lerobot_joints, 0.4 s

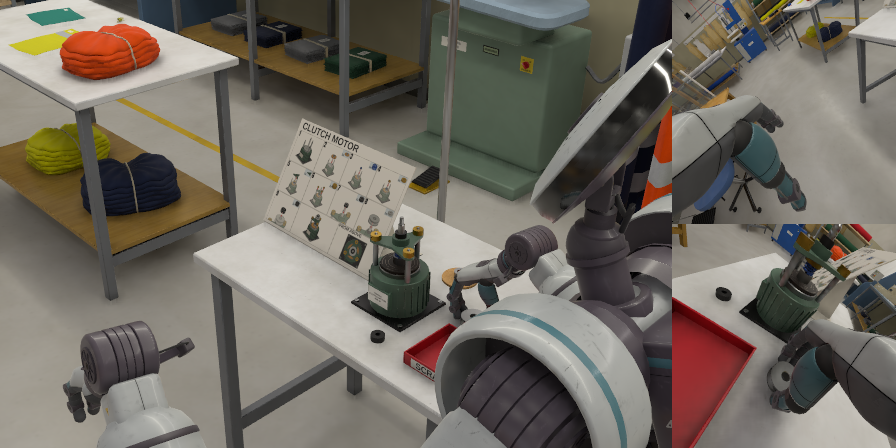R joints 25 23 17 111 29 -80 -7, 621 -455 781, -1 0 -100, 100 1 -1, 53, tips 22 20 153, 34 93 155, 9 94 155. L joints 40 39 11 120 41 -99 11, 635 436 1001, 0 0 -100, -100 0 0, 119, tips 21 13 152, 30 -130 154, 6 -130 154. Torso joints 469. Base. Camera -319 856 1924, 63 -60 -49, -69 -73 0
{"right_j1.pos": 24.8, "right_j2.pos": 23.0, "right_j3.pos": 17.2, "right_j4.pos": 110.9, "right_j5.pos": 29.0, "right_j6.pos": -80.2, "right_j7.pos": -7.1, "right_grip.pos": 45, "right_thumb_x.pos": 21.8, "right_thumb_y.pos": 19.8, "right_thumb_z.pos": 153.4, "right_index_x.pos": 34.2, "right_index_y.pos": 93.2, "right_index_z.pos": 154.9, "right_middle_x.pos": 8.9, "right_middle_y.pos": 94.1, "right_middle_z.pos": 154.8, "left_j1.pos": 39.5, "left_j2.pos": 39.0, "left_j3.pos": 11.3, "left_j4.pos": 120.5, "left_j5.pos": 40.9, "left_j6.pos": -98.8, "left_j7.pos": 11.0, "left_grip.pos": 100, "left_thumb_x.pos": 21.4, "left_thumb_y.pos": 13.5, "left_thumb_z.pos": 151.9, "left_index_x.pos": 29.9, "left_index_y.pos": -129.6, "left_index_z.pos": 153.6, "left_middle_x.pos": 5.8, "left_middle_y.pos": -130.1, "left_middle_z.pos": 154.5, "t1.pos": 468.9, "forward.pos": 0.0, "left.pos": 0.0, "turn_left.pos": 0.0}

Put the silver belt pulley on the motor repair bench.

{"right_j1.pos": 26.6, "right_j2.pos": 24.6, "right_j3.pos": 17.7, "right_j4.pos": 113.5, "right_j5.pos": 30.1, "right_j6.pos": -84.6, "right_j7.pos": -5.4, "right_grip.pos": 60, "right_thumb_x.pos": 21.8, "right_thumb_y.pos": 12.3, "right_thumb_z.pos": 153.4, "right_index_x.pos": 34.2, "right_index_y.pos": 103.1, "right_index_z.pos": 154.9, "right_middle_x.pos": 8.9, "right_middle_y.pos": 104.1, "right_middle_z.pos": 154.9, "left_j1.pos": 39.5, "left_j2.pos": 39.0, "left_j3.pos": 11.3, "left_j4.pos": 120.5, "left_j5.pos": 40.9, "left_j6.pos": -98.8, "left_j7.pos": 11.0, "left_grip.pos": 100, "left_thumb_x.pos": 21.4, "left_thumb_y.pos": 13.5, "left_thumb_z.pos": 151.9, "left_index_x.pos": 29.9, "left_index_y.pos": -129.6, "left_index_z.pos": 153.6, "left_middle_x.pos": 5.8, "left_middle_y.pos": -130.1, "left_middle_z.pos": 154.5, "t1.pos": 469.0, "forward.pos": 0.0, "left.pos": 0.0, "turn_left.pos": 0.0}
